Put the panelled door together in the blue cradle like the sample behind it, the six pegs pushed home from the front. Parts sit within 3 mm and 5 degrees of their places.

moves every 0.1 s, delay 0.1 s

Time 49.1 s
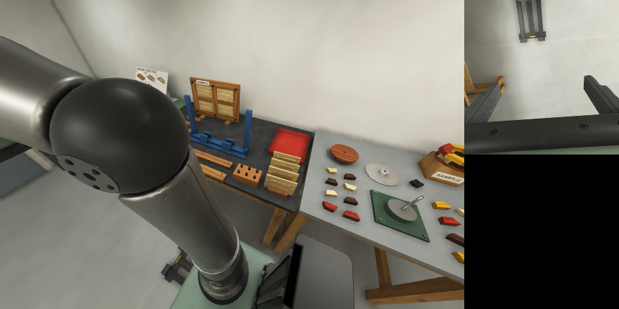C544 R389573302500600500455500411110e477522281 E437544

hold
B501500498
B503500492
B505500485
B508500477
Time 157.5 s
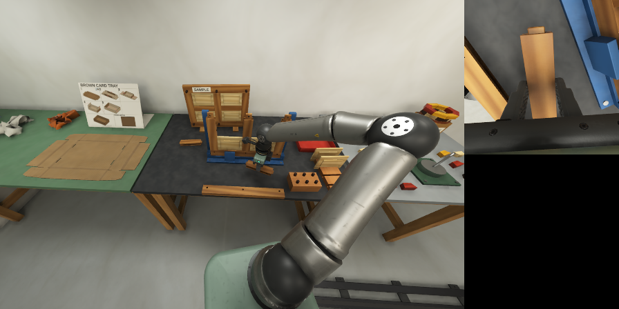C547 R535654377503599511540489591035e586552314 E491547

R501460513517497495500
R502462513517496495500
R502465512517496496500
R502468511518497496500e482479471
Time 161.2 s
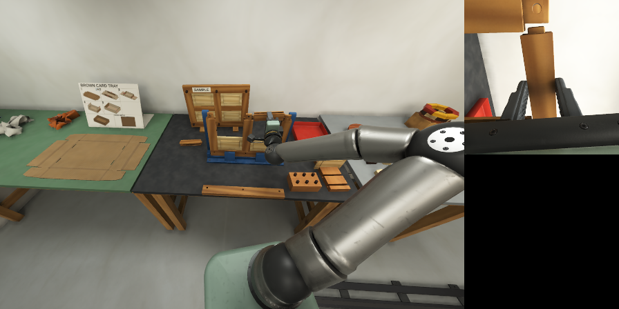C547 R541601406505499600493400500035e590547298 E491547

R499505500500500503500
R501508500500500504500
R501509499500500504500
R501507500
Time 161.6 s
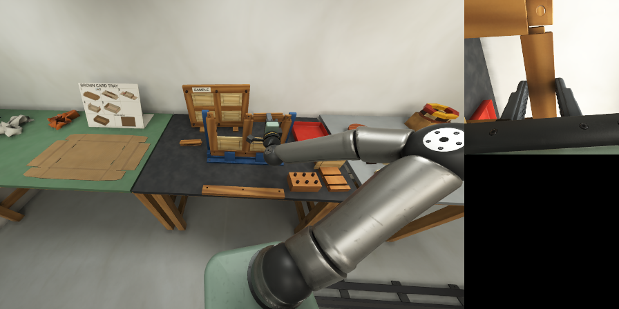C547 R541604406505500600498400500035e593550300 E491547

hold
hold
hold
R500514500
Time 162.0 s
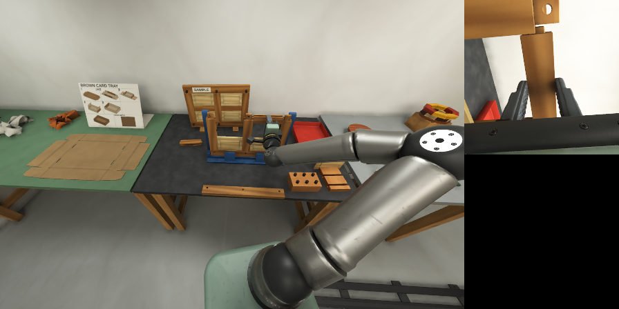C547 R541605406505500600499400500035e593550301 E491547

R500528500e512525520
R500535500
R500536499
R500533500
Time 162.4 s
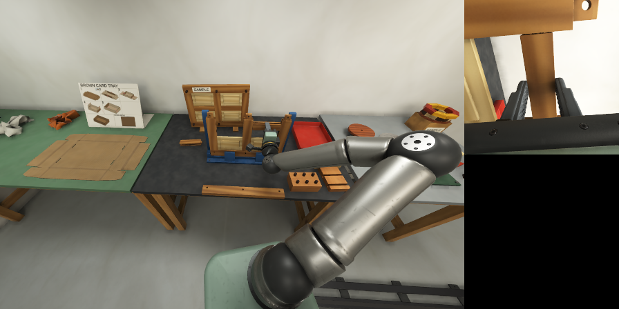C547 R541619406505500600499400500035e598562310 E491547

R500527501
R500520500
R500515500
R500513500
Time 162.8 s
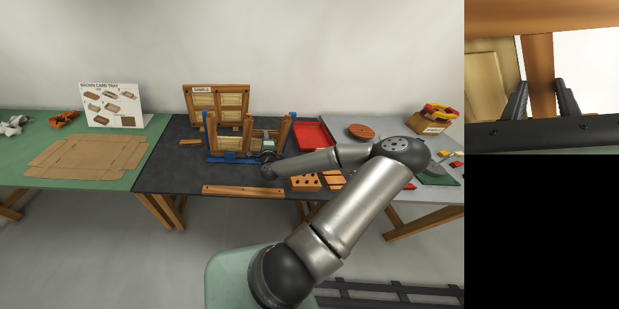C547 R541628406505500600499400500035e600569316 E491547

R500511500
R500506500
hold
R500501500
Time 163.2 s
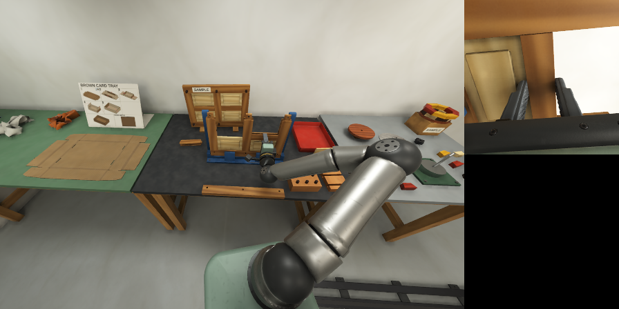C547 R541632406505499600500400499035e600573318 E491547

hold
R500501500500500500510
R500501500500500500507
R500500498
R499500486
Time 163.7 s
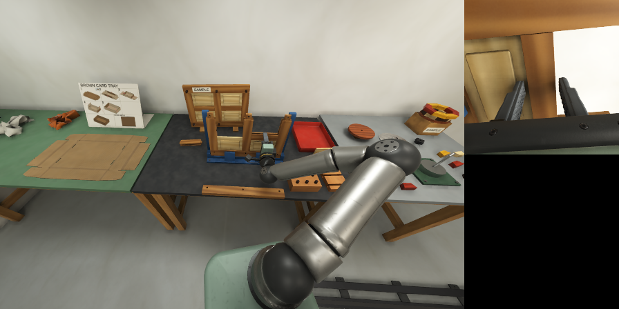C547 R541632406505499600500400499044e600574318 E491547

R495497474499500501500
R481489475497502505500
R467483484495505509500
R455486492494506512500e477502528
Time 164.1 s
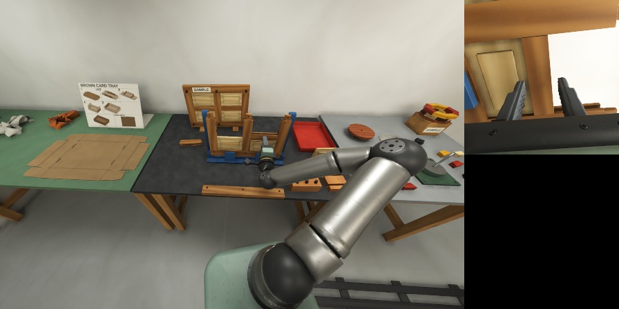C547 R536629397508503600505400502042e597570319 E491547

R450493497493506513508e472512538
R448497500493506513500e466516542
R447498500494506512500e461517542
R447499500494506512500e458519540
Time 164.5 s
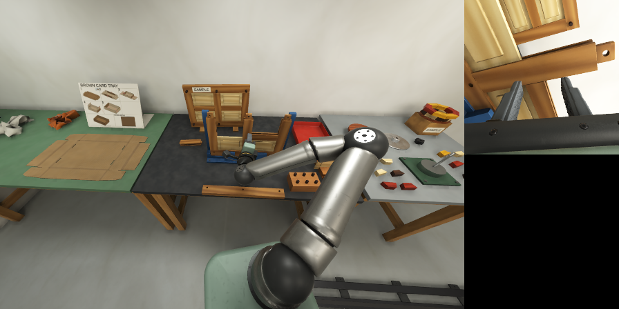C547 R513625395515515598525404511050e583576337 E491547

R447499500493506512500e452508533
R447500500493505512500e444488521
R446499500494505512500e441478512
R447499500494506512500e441477506
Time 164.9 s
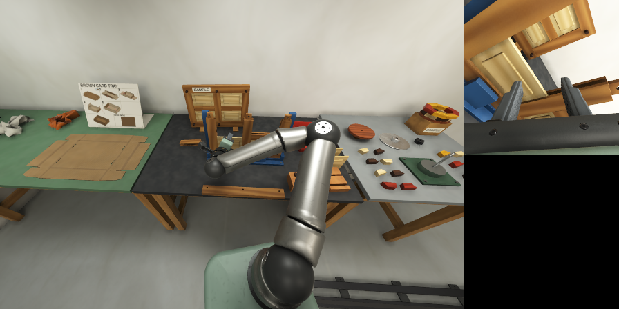C547 R489625395519528594544412518050e558574347 E491547

R448499500494506512500e443477501
R447499500494505513500e449487501
R447501501493505513500
R449504505492506514500
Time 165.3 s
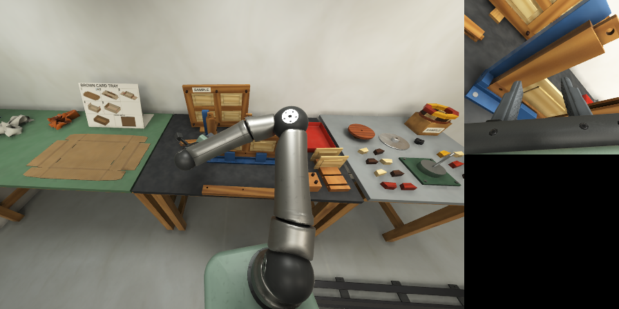C547 R466625395521541589561424520050e535569349 E491547

R451507510492507515500
R457512515493507515500e470525510
R464516520493506515500e477528510
R472519526492506515500e484528509
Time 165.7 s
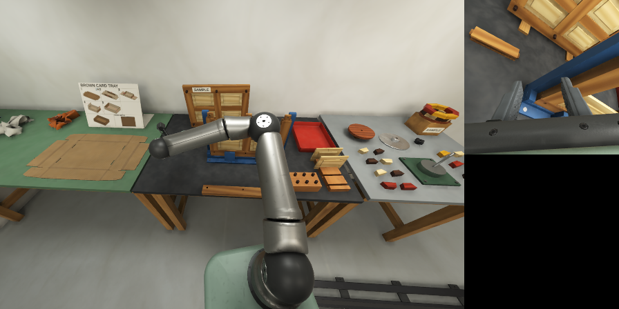C547 R447628399520554582577440521050e524577352 E491547

R478522530492506515500e488528508
R484526534493506515500e492529508
R489529538493507515500e495529507
R493531541493507516500e497531507
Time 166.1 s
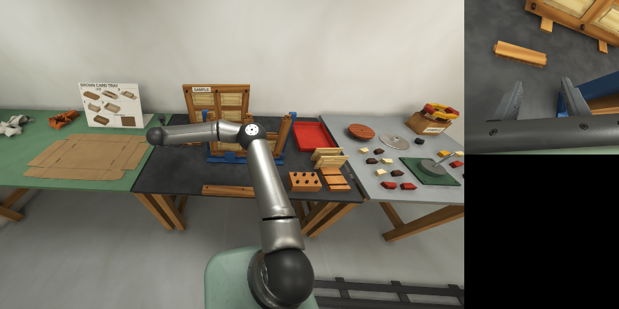C547 R435640414513569571592465518050e516593356 E491547

R496533543493506516500
R497532543493506515500
R497530540493506514500
R498524533495505511500
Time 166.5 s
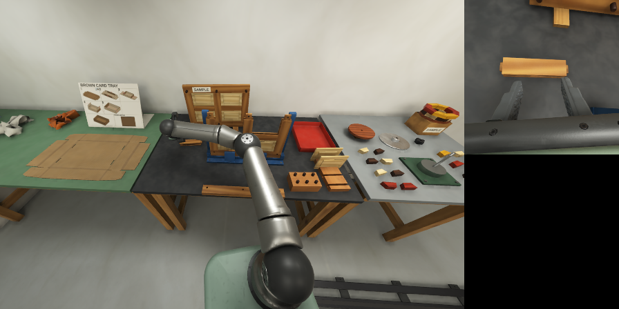C547 R433654432503579561599489510050e512606358 E491547

R500517525497503508500
R500508513499501505500
hold
R501500501
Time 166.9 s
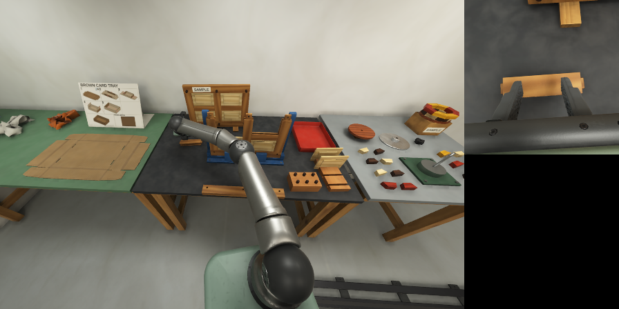C547 R432660440497582557600500506050e510610358 E491547

hold
hold
hold
R499506513
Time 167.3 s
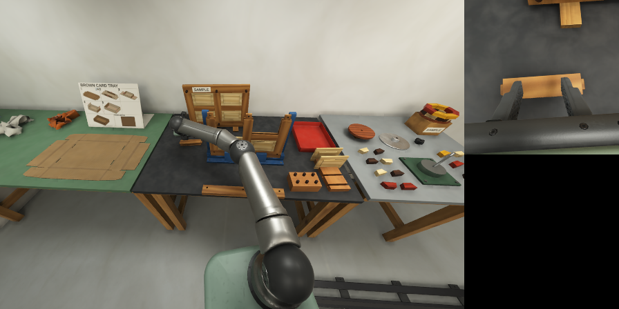C547 R432660441497582557600500506050e510610358 E491547

R498514525500501500500
R497520523
R498521515
R500518505
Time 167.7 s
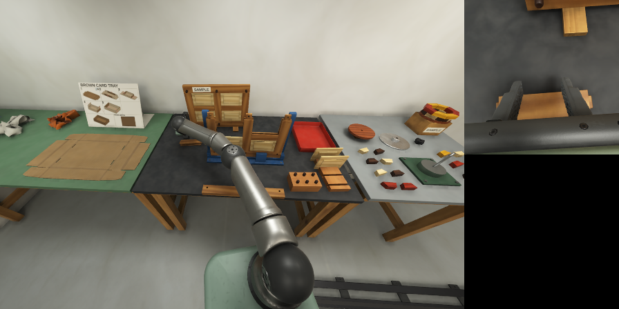C547 R431668450497582557600500505050e499616355 E491547

R500515495
R503508483
R503503471
R505502465e533497510
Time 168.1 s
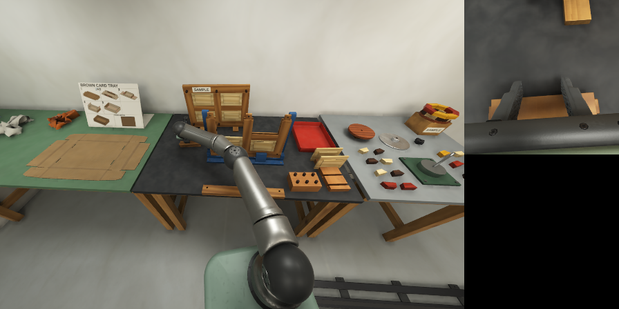C547 R432672443497582558600500505050e508616357 E491547

R506500462e532499508
R507501463e528496505
R506499468e520495504
R503490481
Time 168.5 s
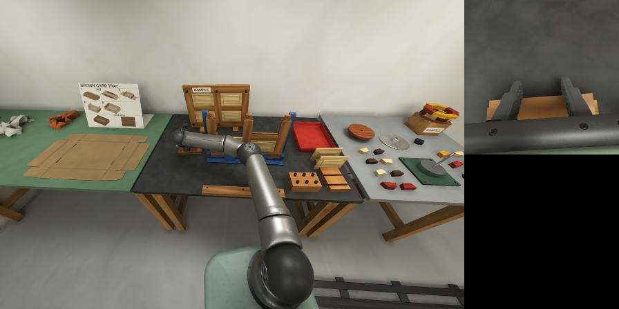C547 R435673427497582558600500505050e520615360 E491547

R500481494499499499504
R499478499498495498500
R499481498497490497500
R500488498495486495500
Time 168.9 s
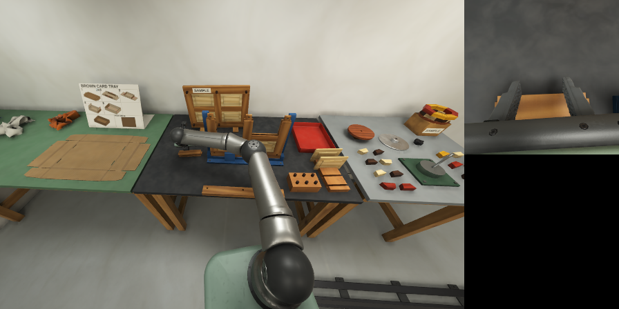C547 R435664425495583555599498513054e522610360 E491547

R499494497495484494500
R499497497495483495500
R500497497495483495500
R499497497495483494500e499501500
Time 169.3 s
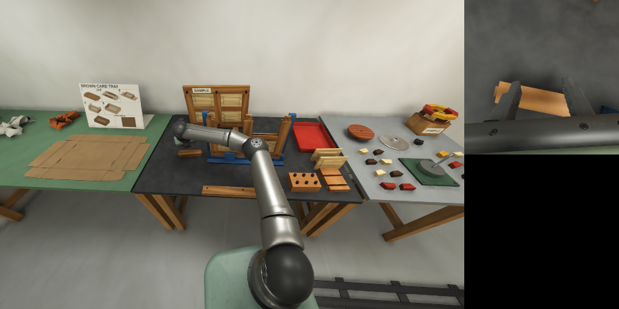C547 R435662424489588546592491538054e524608360 E491547

R499497496494483494500
R499497496494483495500
R500496496495483495500
R500497496495483494500
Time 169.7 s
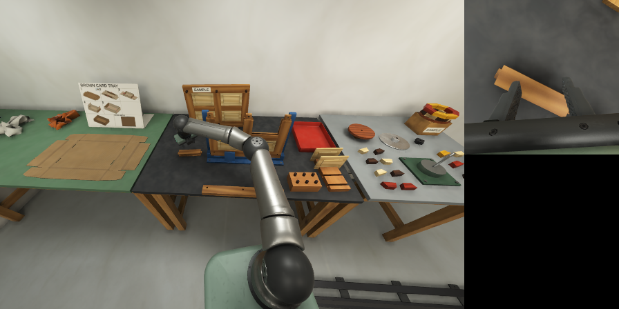C547 R434660422486592535578488562054e523607360 E491547

R500496496495483494500
R500496497495483494500
R501497497495483494500
R500497496495483495500
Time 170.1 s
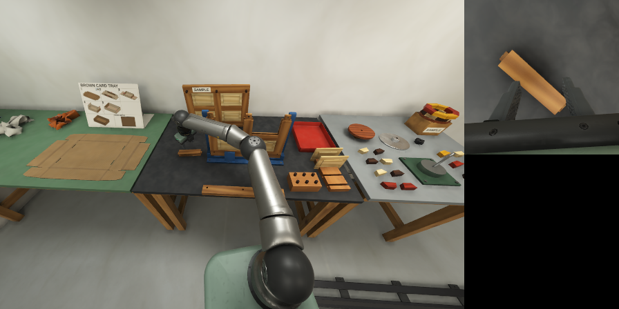C547 R434658420487596524557487581054e519606359 E491547

R501496496495483495500
R501496497495483494500
R500497496495483494500
R501497496495483494500
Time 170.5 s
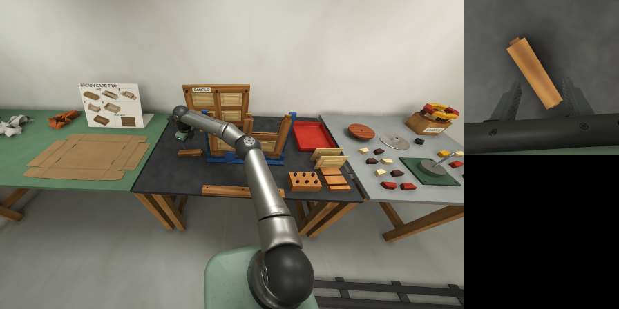C547 R435657419490598515536490593054e515605359 E491547

R501496497495483494500
R501496497495483494500
R501497497495484494500
R502497497495486495500
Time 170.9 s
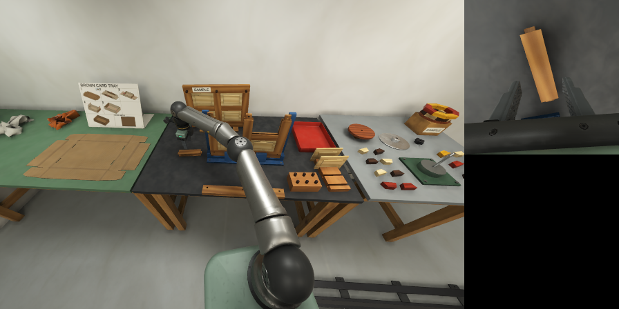C547 R435655417497600504507496600054e505604356 E491547

R501497497497488496500
R501498498498493498500
hold
hold
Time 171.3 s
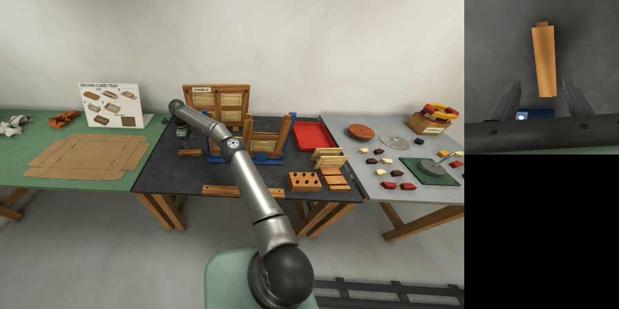C547 R436654417500600500495500600054e501604354 E491547

hold
R498513503
R498526505
R498531504
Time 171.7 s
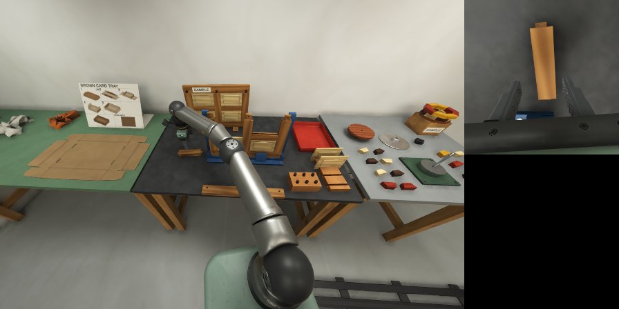C547 R435660417500600500495500600054e499607354 E491547

R499529503
R499527502
R499522501
R500512500
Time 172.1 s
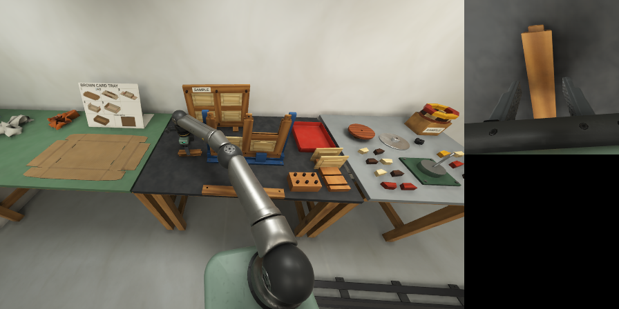C547 R435672418500600500495500600054e498613354 E491547

R500503500
hold
R500499500500500500460
R500499500500500500460
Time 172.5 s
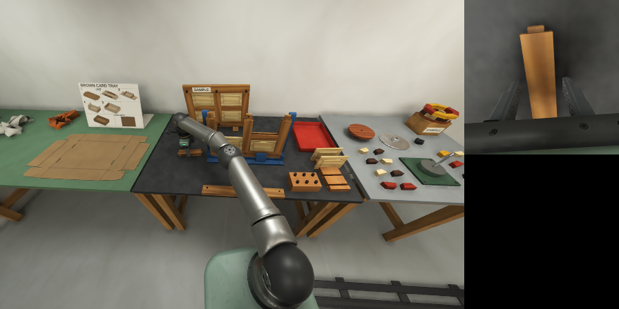C547 R435672418500600500495500600053e498613354 E491547

R500500500500500500460
R500500500500500500490
R500500500500500500490
R500500500500500500490
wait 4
R500487500
R500474499501500500500
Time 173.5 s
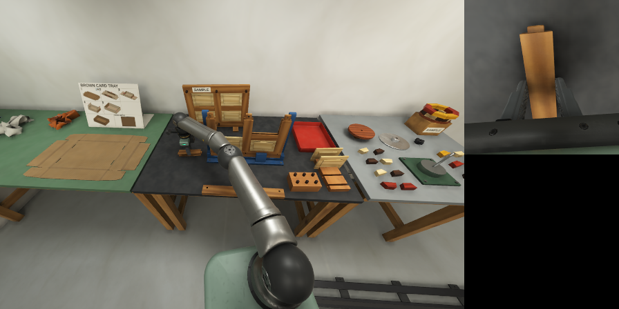C547 R435672418500600500495500600035e498612354 E491547

R500468493506500500500e521485508
R501469486510500500500
R502472480514501500500
R502478476517501500500
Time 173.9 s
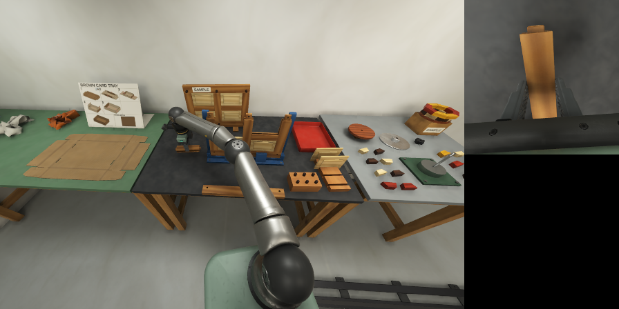C547 R435658414500599512496488599035e512604358 E491547

R502481475517501500500
R502481476517501500500
R505480478517500500500e520479498
R509478480517500500500e519479497
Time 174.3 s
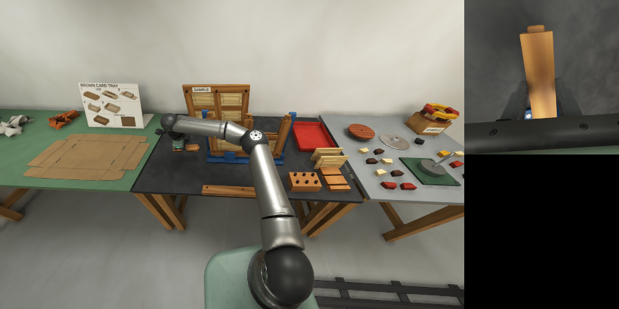C547 R436649404501592538497462592035e524594358 E491547

R513476484518501500500e518477495
R516475487518501499500e517476494
R521473490517501499500e519477493
R525471493517501500500
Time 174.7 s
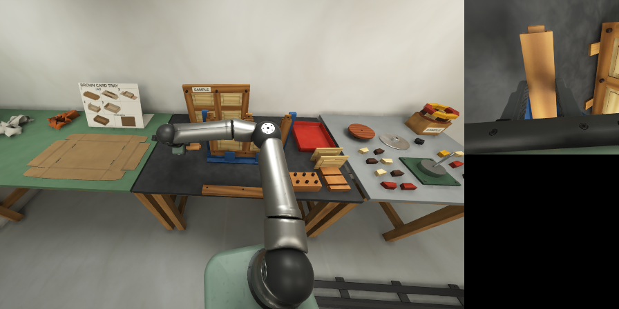C547 R442638397501578562498438578035e533584355 E491547

R529470496518501500500
R531469498518501500500
R534468500518502500500e527477486
R536467501518502499500e529479485
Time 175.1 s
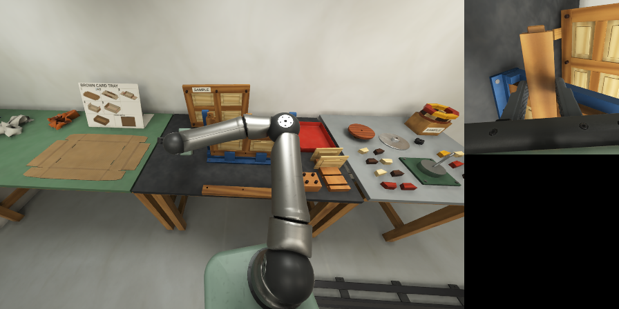C547 R456624395502558582499418558035e545572350 E491547

R537467502518501499500e530479482
R538467502518501500500e531480480
R538466502518501500500e530481479
R537466501518501500500e528482478
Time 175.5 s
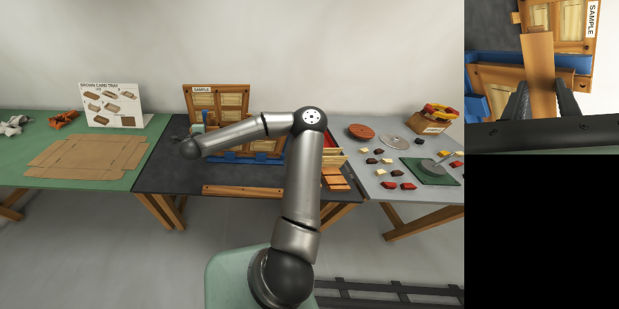C547 R473609396503533594500406533035e559563341 E491547

R535467499517501500500e526484477
R533469499517501500500e524487478
R525476498514501500500e517491483
R516483498509501500500e510494489
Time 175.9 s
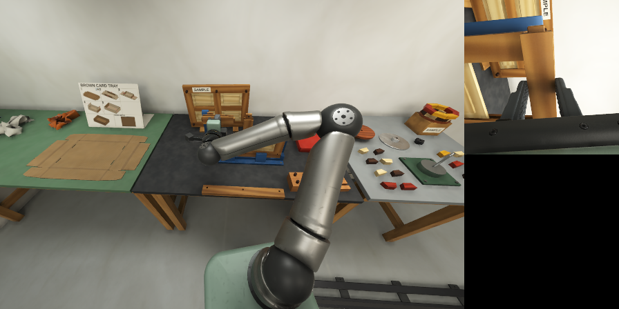C547 R488595396505508600500400508035e570557331 E491547

R509489498506501500500
R506494499504501500500
hold
hold
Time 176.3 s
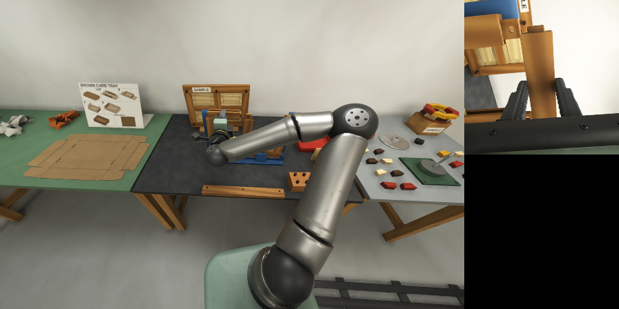C547 R491591395506500600500400500035e571556330 E491547

R500500500
hold
R500500501
R504500510500500498500
R508500521500500497500
R511501526500499497500
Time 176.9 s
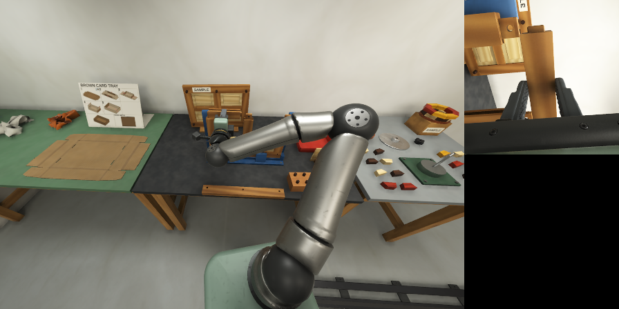C547 R493591398506499600498400499035e572556329 E491547

R511502526500499497500
R508506519500500497500e505507503
R504511510
R502514504
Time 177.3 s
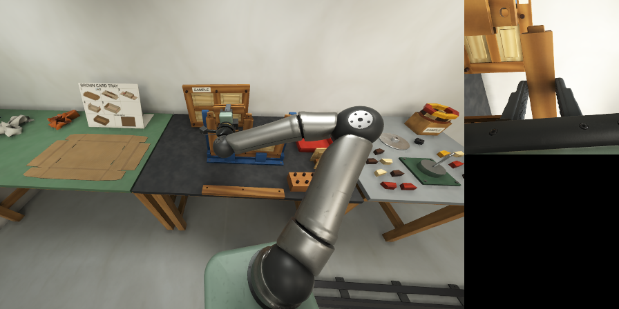C547 R497593408505499600494400500035e575559330 E491547

R501515501
R500514500
R501511499
R500507499
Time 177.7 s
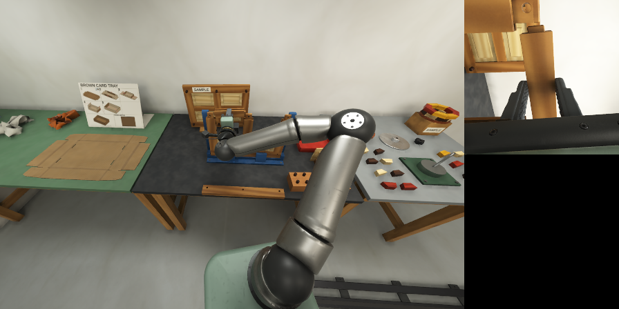C547 R497599408505499600494400500035e574562333 E491547

R497503500
R497503501499500501500
R499505500499500503500
R501508500500500504500
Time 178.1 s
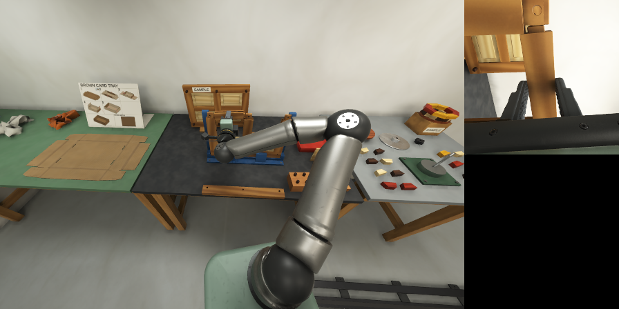C547 R496602408505500600495400500035e574563334 E491547

R501510500501500504500
R501507500
hold
hold
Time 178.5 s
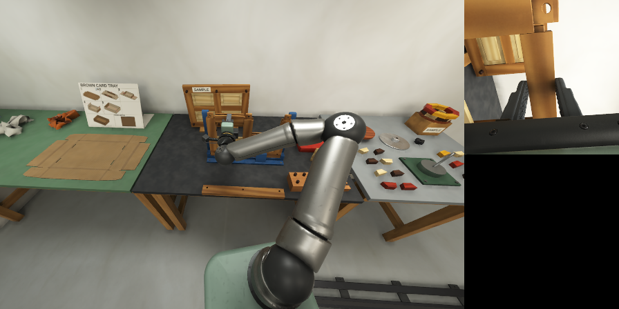C547 R497605408505500600500400500035e574566336 E491547

hold
R500514500e500511508
R500528500
R500536500
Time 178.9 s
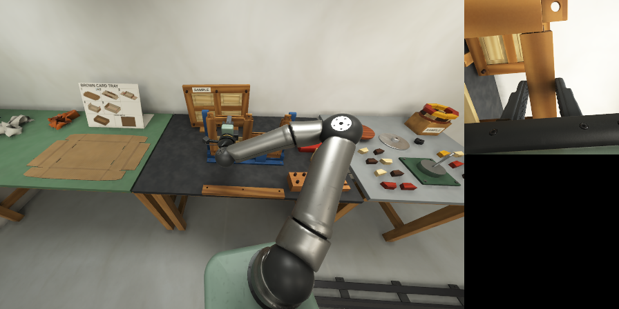C547 R497609408506500600500400500035e574568337 E491547

R500536499
R500532500
R500527500
R500520500e498516508
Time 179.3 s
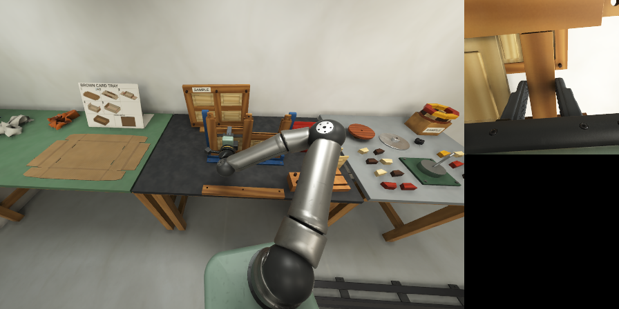C547 R497625408505499600500400500035e571579345 E491547

R500515500
R500513500
R500510500
R500507500
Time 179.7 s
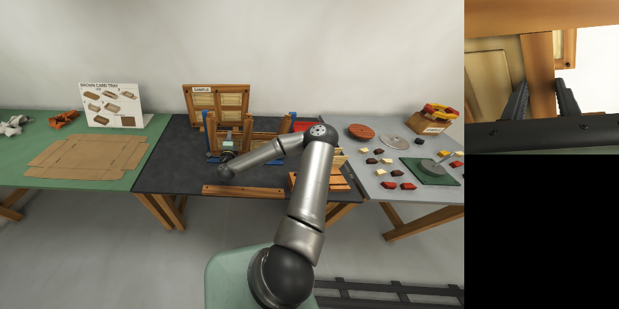C547 R497631408505500600500400500035e570582347 E491547

hold
hold
hold
R500501500499500500510
R500501500499500500507
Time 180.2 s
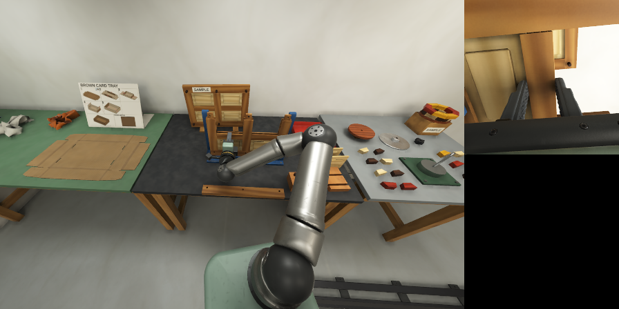C547 R497632408506499600500400499043e570584347 E491547

hold
hold
R500499492
R500499478
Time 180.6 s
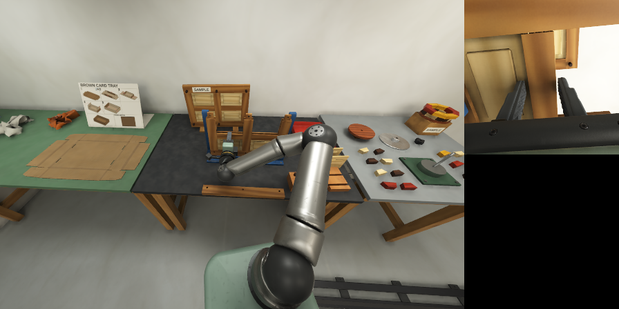C547 R497632407506500600500400500042e570583347 E491547

R508497473495499500500
R520493480488498501500
R530490487484498502500e544475462
R533489492483497502500
